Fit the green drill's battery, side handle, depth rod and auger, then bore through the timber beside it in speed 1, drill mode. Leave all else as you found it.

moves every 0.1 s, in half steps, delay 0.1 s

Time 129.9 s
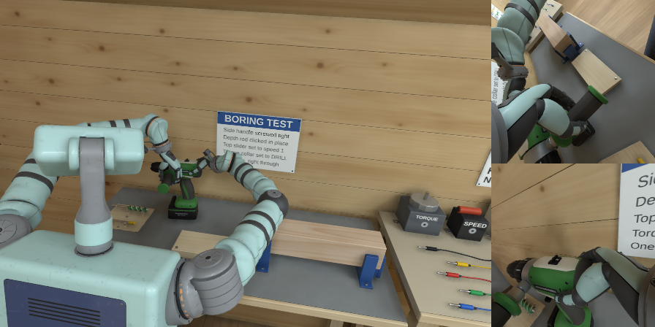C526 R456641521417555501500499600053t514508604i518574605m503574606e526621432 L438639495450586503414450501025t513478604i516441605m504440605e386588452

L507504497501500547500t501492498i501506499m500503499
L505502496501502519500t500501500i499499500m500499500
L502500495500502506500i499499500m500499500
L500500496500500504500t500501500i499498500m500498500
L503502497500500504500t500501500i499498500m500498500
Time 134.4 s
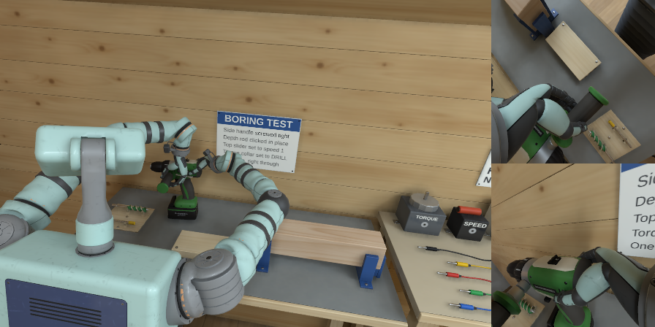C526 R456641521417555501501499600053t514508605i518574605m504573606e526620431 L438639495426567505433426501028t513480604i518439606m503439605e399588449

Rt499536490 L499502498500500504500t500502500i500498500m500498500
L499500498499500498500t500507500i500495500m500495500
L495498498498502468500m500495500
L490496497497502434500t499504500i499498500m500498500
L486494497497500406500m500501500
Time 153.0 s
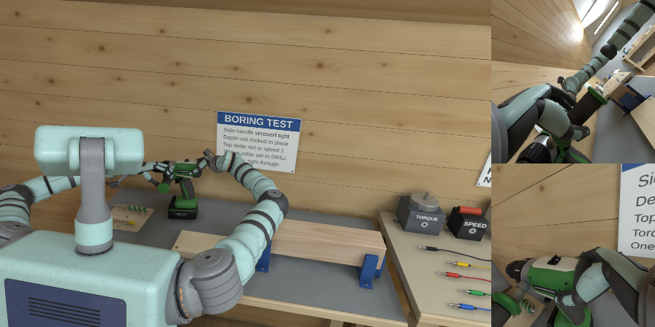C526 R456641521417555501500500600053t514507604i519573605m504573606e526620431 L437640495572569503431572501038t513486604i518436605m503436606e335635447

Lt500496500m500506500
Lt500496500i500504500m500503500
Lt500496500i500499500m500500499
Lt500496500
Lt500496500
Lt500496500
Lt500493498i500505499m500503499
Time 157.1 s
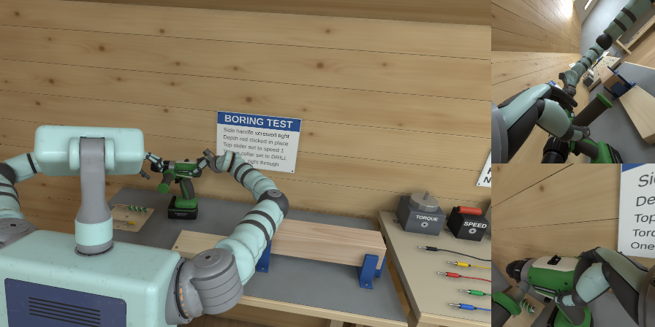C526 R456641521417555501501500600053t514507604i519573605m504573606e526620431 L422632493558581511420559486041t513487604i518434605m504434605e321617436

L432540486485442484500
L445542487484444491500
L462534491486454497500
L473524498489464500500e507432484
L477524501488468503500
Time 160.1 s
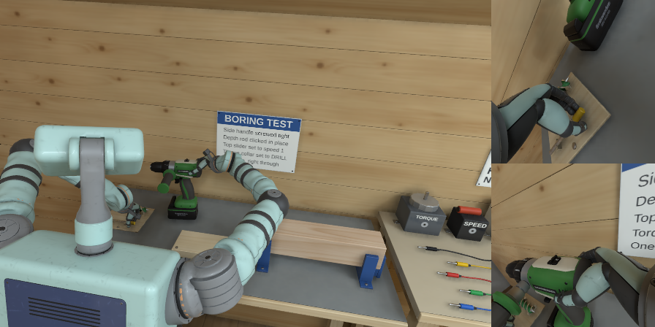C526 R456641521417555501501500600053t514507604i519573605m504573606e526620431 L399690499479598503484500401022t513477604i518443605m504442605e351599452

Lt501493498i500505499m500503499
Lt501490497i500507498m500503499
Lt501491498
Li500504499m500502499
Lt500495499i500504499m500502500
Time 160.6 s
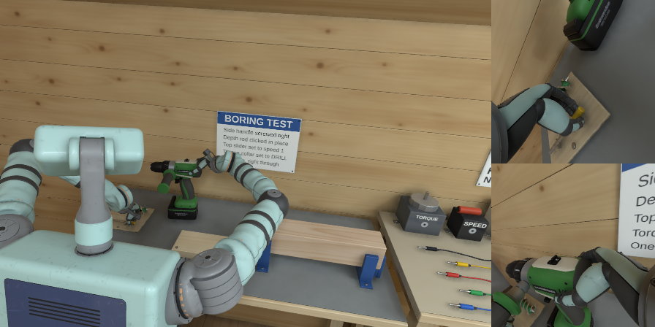C526 R456641521417555501501500600053t514507604i519573605m504573606e526620431 L399691499479598503484500401010t514470602i518448604m504446604e351599452

Li500505499m500502500
Lt500494498m500503500
Li499506499
hold
Lt500493498
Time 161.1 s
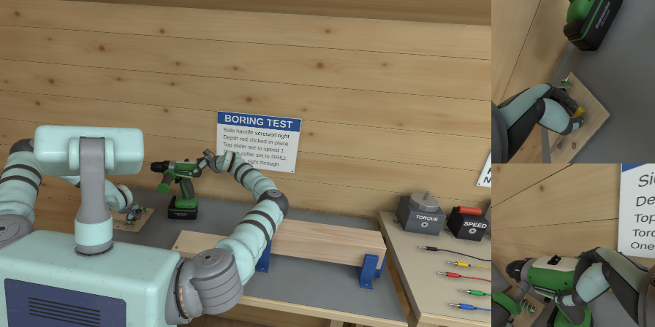C526 R456641521417555501501500600053t514507604i519573605m504573606e526620431 L399690499479598503484500401009t513469603i518448604m504447604e351599452

Li500506498m500503499
L500494500
L500474500t501492498
L499452498501502502500
L490436502503512507500e486462480
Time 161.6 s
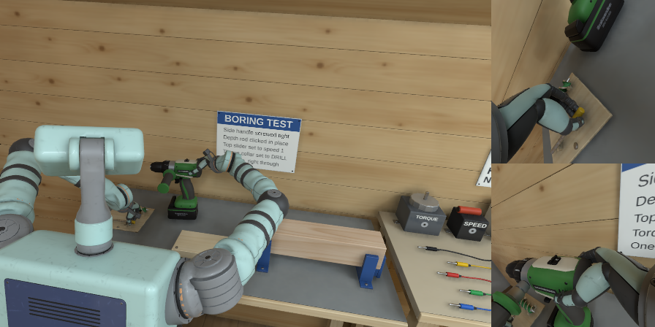C526 R456641521417555501501500600053t514507604i519573605m504573606e526620431 L399687499479598503483500401008t513470603i518449604m504448604e350596451

L477430507506526515500e474458472
L461434511512540525500e453480469
L449442514517552536500e442496467
L448450516519556542500
L455454516520554546500e456498470
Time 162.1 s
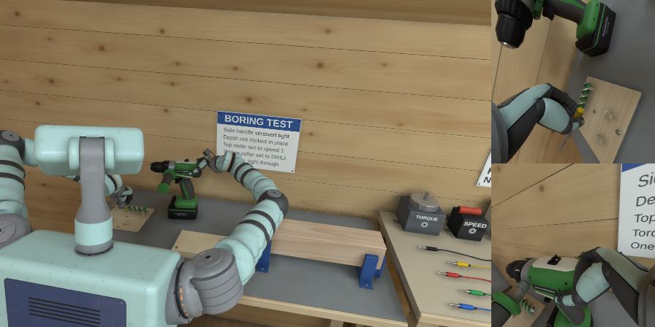C526 R456641521417555501501500600053t514507604i519573605m504573606e526620431 L389670503462589524450502413008t513470603i518449605m504448604e337590441

L459456516521550548500e462506474
L464458517522548549500
L470462516521546552500e474508483
L477464518521544554500e478512487
L481468518522542556500e491504493
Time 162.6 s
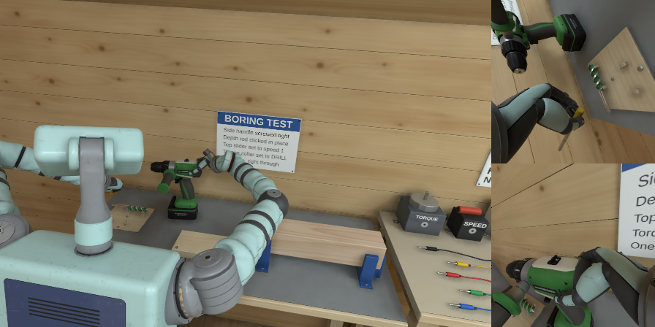C526 R456641521417555501501500600053t514507604i519573605m504573606e526620431 L378658509447558561418484445008t513470603i518449604m504448604e328592434

L488472520523540558500e495504498
L494474522521538558500e499506503
L498476522521536558500
L503478523522536560500
L508478525520534561500e507510512
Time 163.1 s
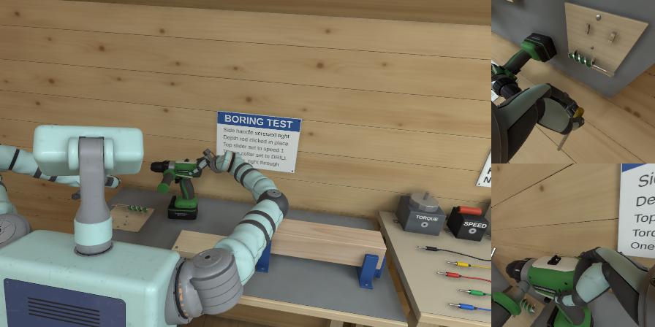C526 R456641521417555501501500600053t514507604i519573605m504573606e526620431 L376650516455514588422446469008t513470603i518449604m504448604e327592434

L512480525521532563500e513508516
L515484526523530562500e516508519
L520482529524528561500t501491497i499506498e520510522
L523484530525526563500e525508525
L524484529523524564500e525510525
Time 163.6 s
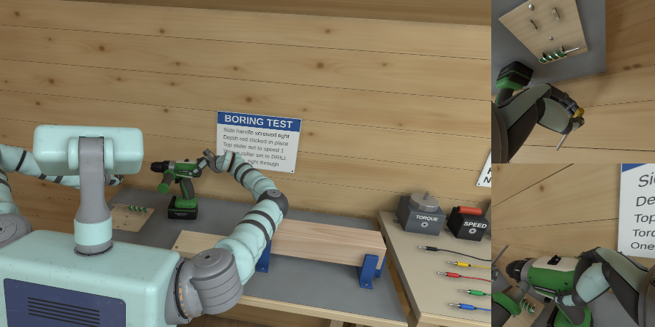C526 R456641521417555501501500600053t514507604i519573605m504573606e526620431 L381644524487476596457414472008t513469603i517449604m504448604e331594439

L527484530523522564500e527506524
L528486528522518556500e532506526
L526490522519514546500e524514523
L525492514511508528500e517512517
L523494504506502509500
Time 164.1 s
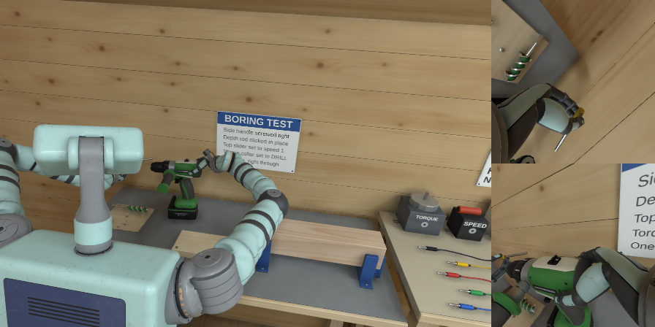C526 R456641521417555501501500600053t514507604i519573605m504573606e526620431 L389641532521459589498409459008t513469603i517449604m504448604e337596444

L516496498503500501500
L507496497
hold
hold
hold
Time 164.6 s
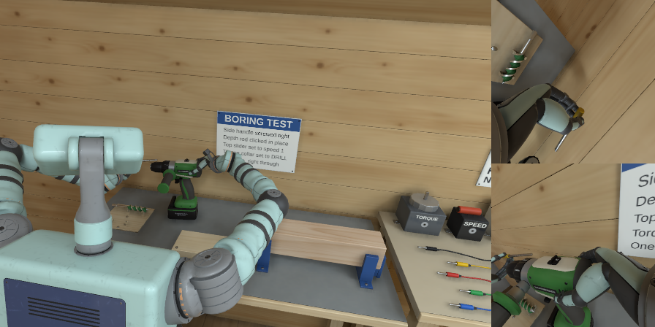C526 R456641521417555501501500600053t514507604i519573605m504573606e526620431 L392640532522458588500410457008t513469603i517449604m503448604e338596445

L501496497498506501500
L503496497499512503500
L502496495501514502500
L504498494499512503500
L513496495499510503500
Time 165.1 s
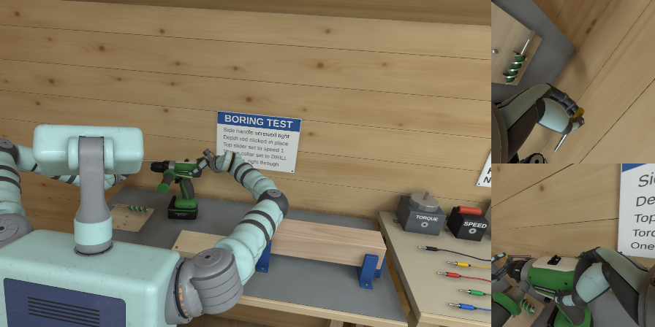C526 R456641521417555501501500600053t514507604i519573605m504573606e526620431 L393640531530460586497409458008t513469603i517449604m503448604e336596443

L526496496501508502500
L540496497
L547496499
L549498498
L546498497
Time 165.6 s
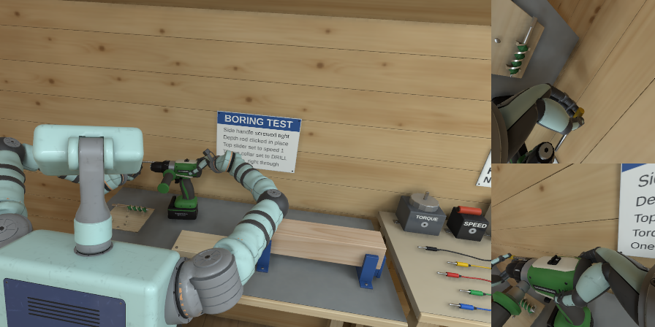C526 R456641521417555501501500600053t514507604i519573605m504573606e526620431 L403640531534460585496409458008t513469603i517449604m503448604e342596447

L534496499
L523496499e526498511
L518496497e523494508
L516498498e518500508
L513496499
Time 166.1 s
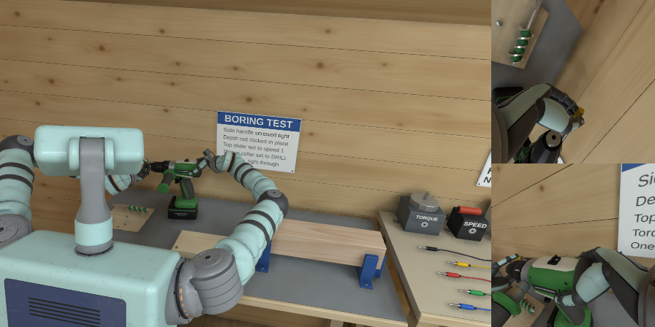C526 R456641521417555501501500600053t514507604i519573605m504573606e526620431 L410640531534459585496409458008t513469603i517449604m503448604e347595449

L508498499
L506496498
hold
L502496499
L501496502
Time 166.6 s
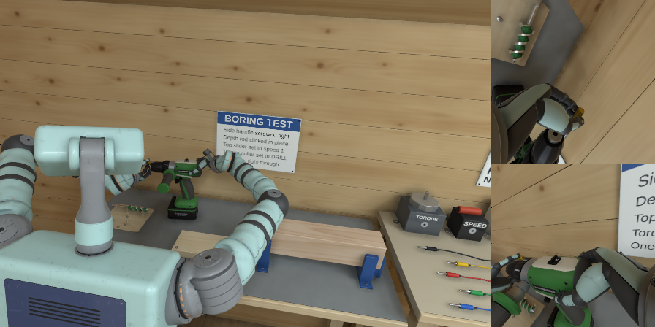C526 R456641521417555501501500600053t514507604i519573605m504573606e526620431 L411640531534460585496409458008t513469603i517449604m503448604e348595450

L500496500
L501494497
L502494495
L501498493
L500502496
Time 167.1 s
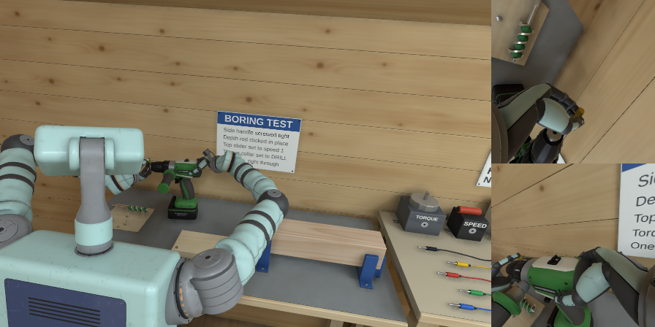C526 R456641521417555501501500600053t514507604i519573605m504573606e526620431 L411640531534460585496409458008t513469603i517449604m503448604e348595450

Ri498476497m501488498 L499502498t502490497
L500500500
L501500502
L503496501
L501494497
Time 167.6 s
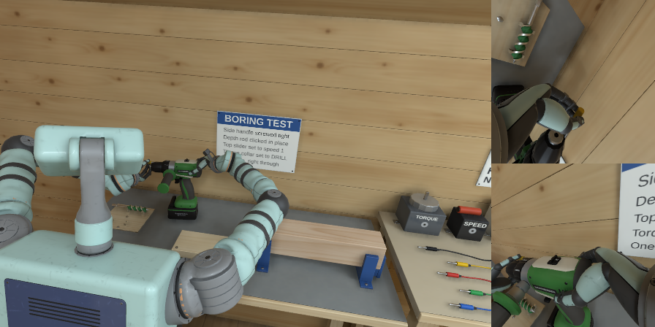C526 R456641521417555501501500600053t514507604i518573605m505573606e526620431 L411641531534460585496409458008t513469604i517449605m503448604e348596450

L501494497
hold
L504496499
hold
L504498499
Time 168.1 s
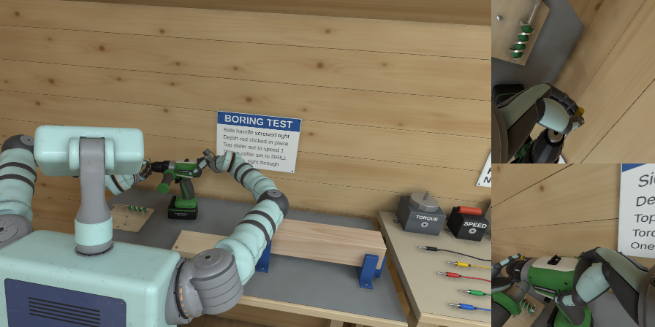C526 R456641521417555501501500600053t514507604i518573605m505573606e526620431 L412640531534460585496409458008t513469604i517449605m503448604e349595450

hold
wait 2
Lt501495498i500503499m500501500
Lt499500500i500501500m500501500
Lt500501500i500499500m500499500
Lt500502500i500498500m500498500
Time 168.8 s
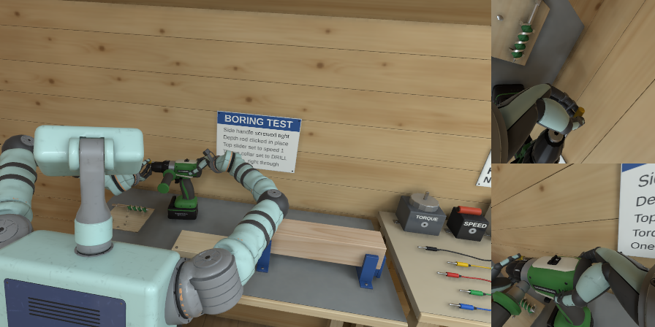C526 R456641521417555501501500600053t514507604i518573605m505573606e526620431 L412640531534460585496409458010t514470604i517448605m503448605e349595450

Lt500502500i500498500m500497500
Lt500503500i500497500m500497500
Lt500503500m500497500
Li500499500
hold
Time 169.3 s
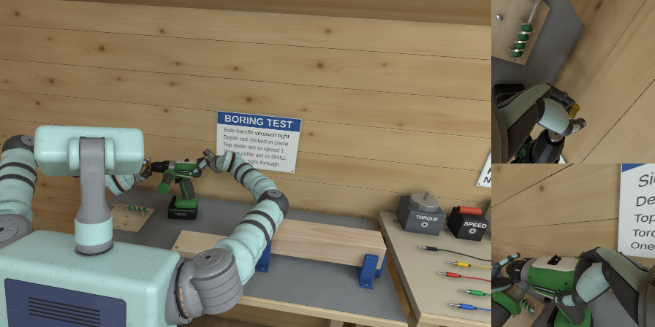C526 R456641521417555501501500600053t514507604i518573605m505573606e526620431 L412640531534460585496409458017t513474604i517444605m503443605e349595450

Li500501500
L499500498t500504500i500499500m500498500
L499502498t500505500i500498500
L499502498t499505501
L502504499i500498501m500500501
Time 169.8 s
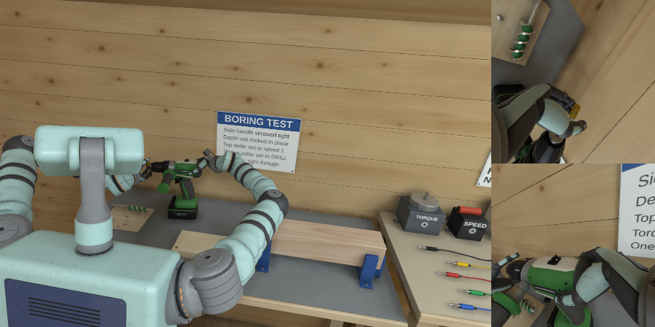C526 R456641521417555501501500600053t514507604i518573605m505573606e526620431 L412641531534460585496409458023t513478604i517443605m503441605e349596450

L499508492
L493512477
L484510472497506503500
L478506478490518508500
L474500489484530513500
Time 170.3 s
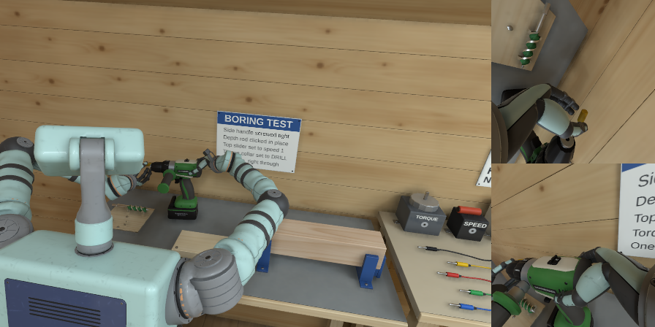C526 R456641521417555501501500600053t514507604i518573605m505573606e526620431 L409644527540463584497408462026t513480605i517442606m503442606e344596448

L470496501480542519500
L471492509477550522500
L473490513473550524500
L477490513473550524500
L484490513473552524500
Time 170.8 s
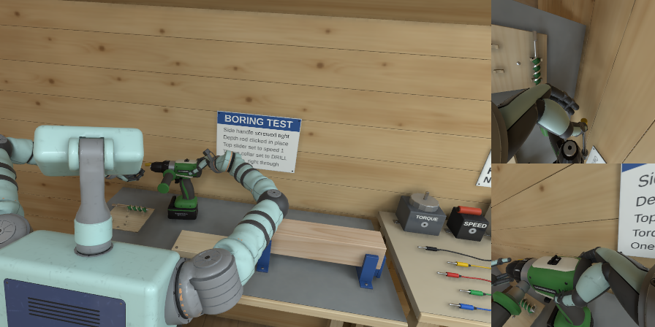C526 R456641521417555501501500600053t514507604i518573605m505573606e526620431 L403644528578492562504401483026t513480605i517442606m503442606e335592440

L490490513473552524500
L496492512473550524500
L502492510476546520500
L504490509479538517500
L502492506485526512500
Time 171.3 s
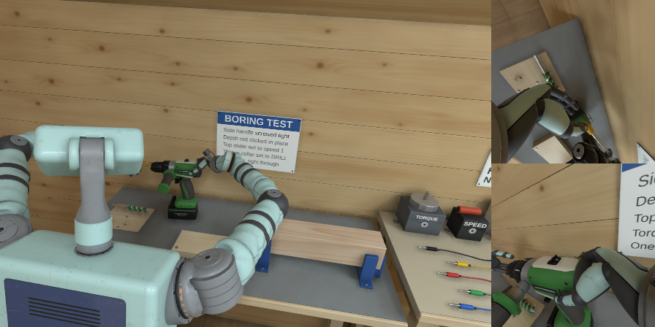C526 R456641521417555501501500600053t514507604i518573605m505573606e526620431 L401643531596521521521402501026t513480605i517442606m503442606e348596450

L503494501491516506500
L502496499496508501500
hold
hold
Li501499500
Lt513494500i501490500m500496501
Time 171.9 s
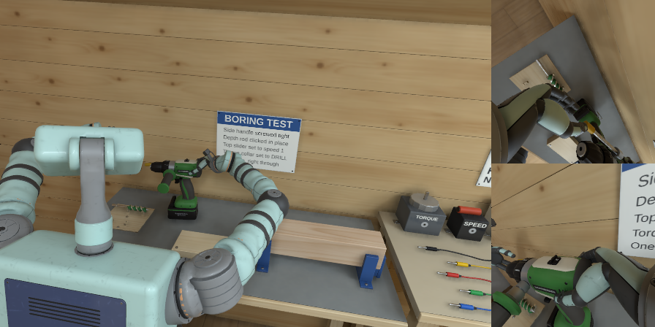C526 R456641521417555501501500600053t514507604i518573605m505573606e526620431 L402643532596524512524403503026t513480605i517442606m503442606e353599453

Lt533479493i502470497m500483504
Lt542463480i503453487m500458499
Lt530451467i504454480m500445487
Lt502449462i503470481m500451478
Lt488465474i502484487
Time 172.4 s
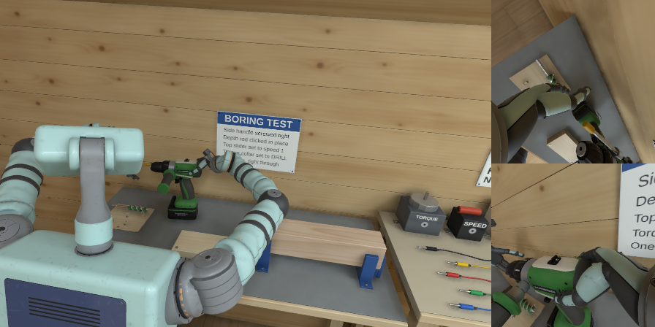C526 R456641521417555501501500600053t514507604i518573605m505573606e526620431 L402643532596524512524403503034t560438581i521391592m503392602e353599453

Lt490486490i500496496m500492494
Lt498501502i497508508m500507506
Lt498512509i492534521m500541517
Lt491524511i493559521m501576499
Lt480533506i496565511m502574471
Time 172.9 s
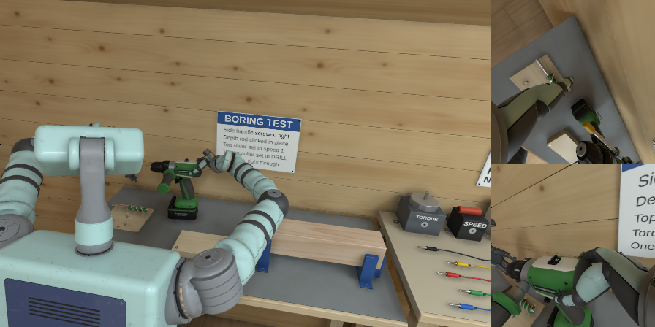C526 R456641521417555501501500600053t514507604i518573605m505573606e526620431 L402643532596524512524403503000t546425572i515413605m503419606e353599453

Lt473536496i499543501m502545457
Lt480527495
Lt488515496i500508498
Lt494507498i500504499
Rt501542487i499473496m499486498 L503498497t497502499
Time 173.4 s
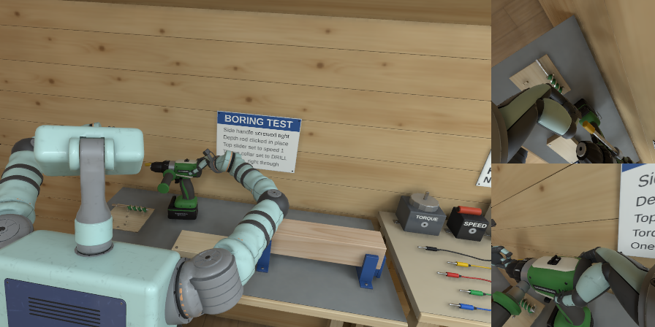C526 R456641521417555501501500600053t514507604i518573605m505573606e526620431 L402643532596524512524403503000t521461569i514457606m505464563e353599453

Rt502549481i499467493m499483497 L509498494t498501499
Rt503550479i498466492m500482496 L515498494t499501499
Ri498466492 L516496496t499501499
Rt503550479 L514498497
L514498497
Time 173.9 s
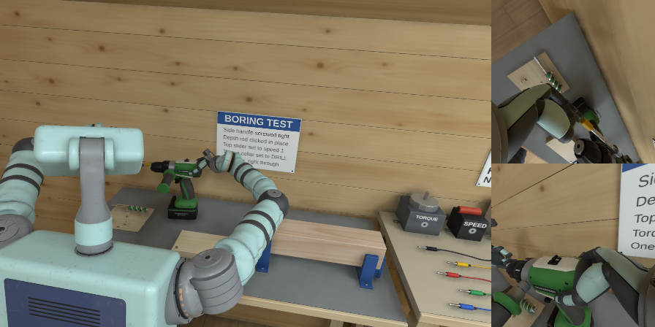C526 R456641521417555501501499600053t514508604i518573605m504573606e526620431 L405643531596524513524403503000t518463567i514460605m505464563e353598453

L512496497
L507492497
R499498498 L506488500
L504484500
R497500499 L506482500
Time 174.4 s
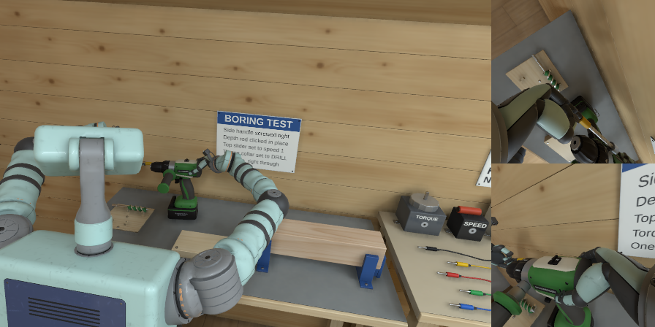C526 R456641521417555501501499600053t513508604i518573605m504573606e526620431 L406641532596524513524403503000t518463567i514460605m505464563e355598453

R493500499500498500500 L511488500
R491500499500496500500 L513494499
R488500498500496500500 L514496499
R487500499500496500500 L516496498
R484500498500494500500 L518498497
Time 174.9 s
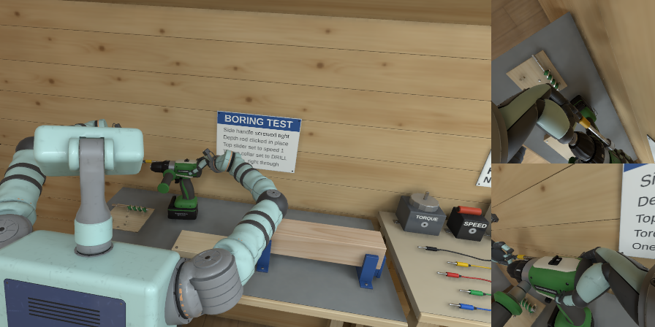C526 R456641522417555500499499600053t513508604i517573605m503572605e525621432 L407640532596524513524403503000t518463567i514459605m505464563e356597453

R481500497 L519498499
Rt505551479
L520496496
hold
L517498495
R490500496500498500500 L510498494
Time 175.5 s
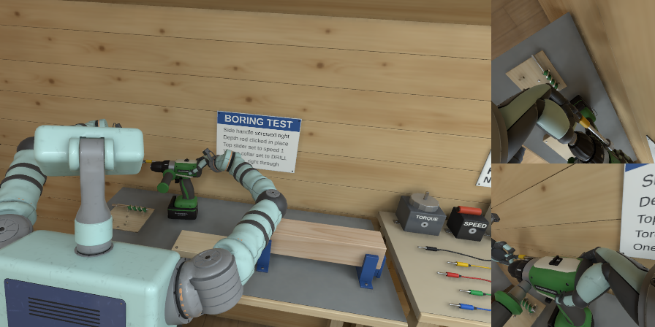C526 R456641522417556499499499600053t512507604i517573605m503572605e525621432 L407640532596524513524403503000t518463567i514460605m505464563e356598453

R496500495500500500500 L502498495
R500500496500500500500 L493500494
R503500497500500500500 L485500495
L477498496
L475498497
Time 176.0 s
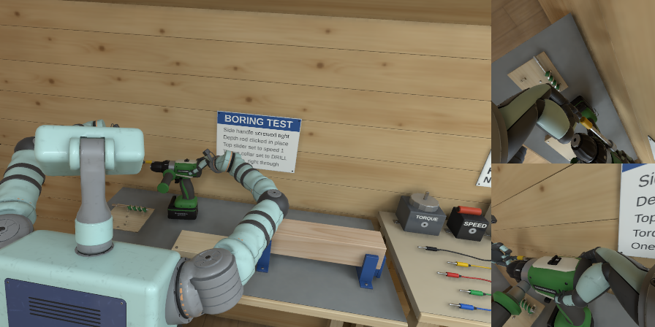C526 R456641522417555501501499600053t514508604i518573605m504572605e526620431 L403640532596524512524403503000t518463567i514460605m505464563e354598453

L481498497
L488498498
hold
hold
hold
hold
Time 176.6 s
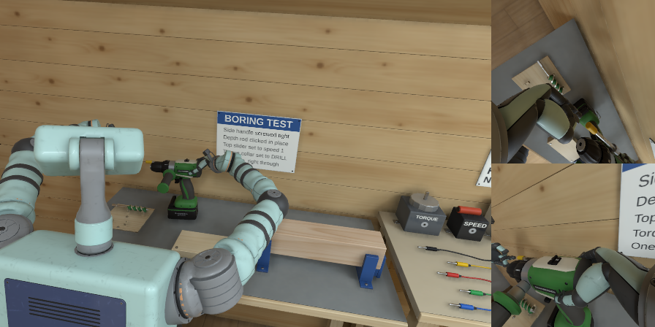C526 R456641522417555501500499600053t514508604i518573605m504572605e526621431 L400640532596524512524403503000t518463567i514460605m505464563e353598452

hold
L502496495
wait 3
Lt500500502i500498501
Lt499501514i499486503m499499509
Lt497516532i500468503m498488529
Lt496535534i501462501m498469539
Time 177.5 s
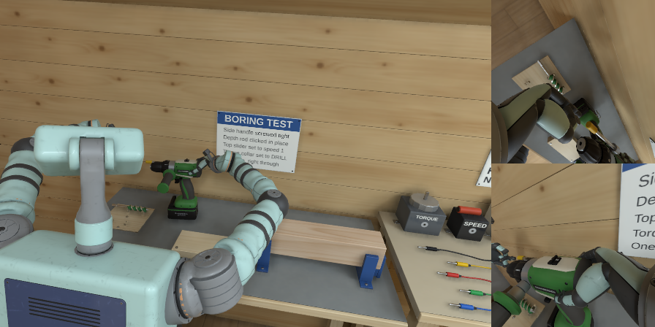C526 R456641522417555501500499600053t514508604i518573605m504572605e526621431 L400640532596524512524403503000t517465583i514448608m505463575e352598452

Lt496544521i503464497m499451531
Li504476496m500462514
Lt499517499m500477502
Lt500507498m500489499
hold
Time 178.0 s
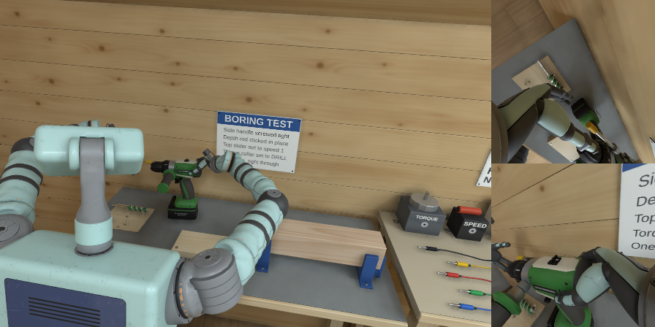C526 R456641522417555501500499600053t514508604i518573605m504572605e526621431 L400640532596524512524403503081t513509604i518411604m503413605e352598452

hold
Lt500501500
hold
L499498496t500492501i500506501m500503500
L486498493498498501500t500486501i500511501m500509500
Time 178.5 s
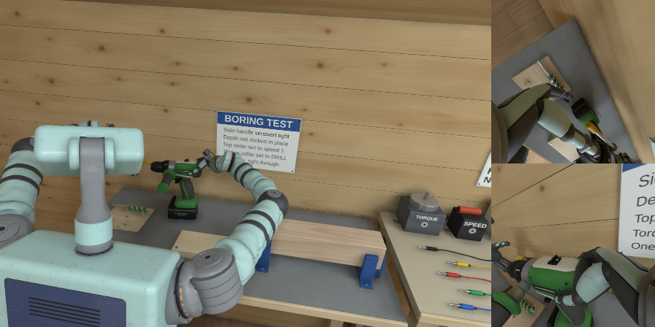C526 R456641522417555501500499600053t514508604i518573605m504572605e526621431 L400640532596524512524403503081t513509604i518412605m503411605e352598452

L474500489497494497500t500485501i500514501m500512500
L470504484487478484500t500488500i500512500m500512500e464498486
L471512481475460469500t500489500i500512500m500512500
L475516480468448463500t500494500i500504500m500512500
L479516480466446462500t500495500i500505500m500505500
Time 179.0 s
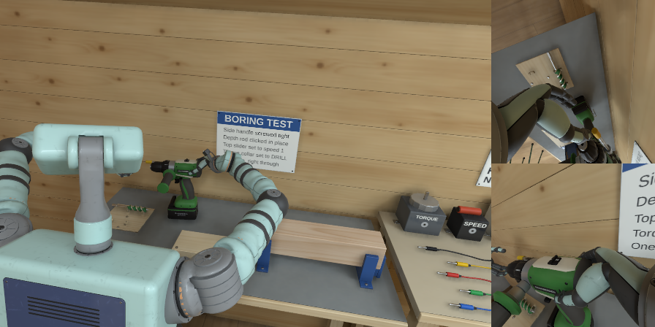C526 R456641522417555501500499600053t514508604i518573605m504572605e526620431 L393643529593509536501403523047t513490605i518431605m503429605e339598446

L484512481463446461500m500505500
L486514482461448462500t500492499i500506499m500501499
L487514484459448462500t500499500i500502500m500502500e470506480
L490512485457450463500t500492499i500506499m500504500e478502483
R503498497 L494512485457450463500t500503500i500499500m500501500e478506483
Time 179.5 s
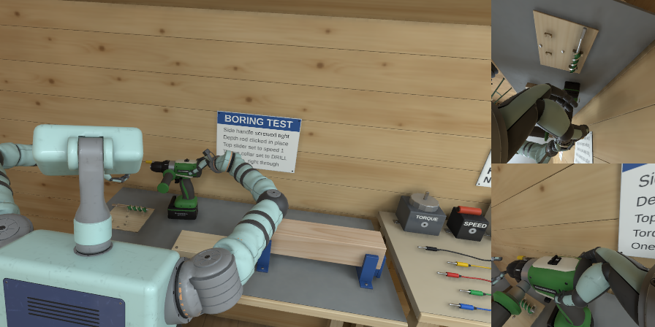C526 R456641522417555501500499600053t514508604i518573605m504572605e526621432 L387647526564501577449426544036t513484604i518436605m503434605e327599438

L495512487457450463500e481506484
L496512489455452464500m500499500e487504488
L498512490455452464500e490504491
L503514490455452464500e494506496
L503512492455450464500
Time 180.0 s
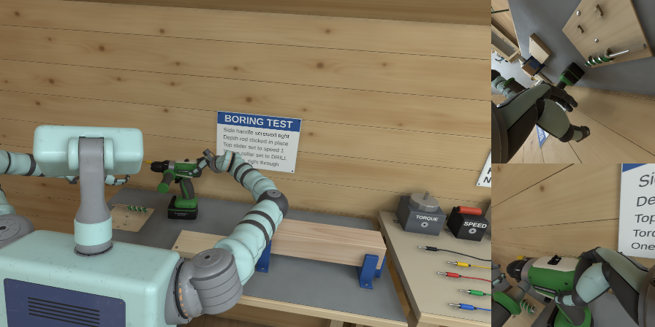C526 R456641522417555501500499600053t514508604i518573605m504573605e526621431 L385652524526523594410469532040t513487604i518435605m503434605e322600433

L503514492454450465500
L506516493454452465500
L509518494455452464500
L509520496455450464500
L510520498456448466500
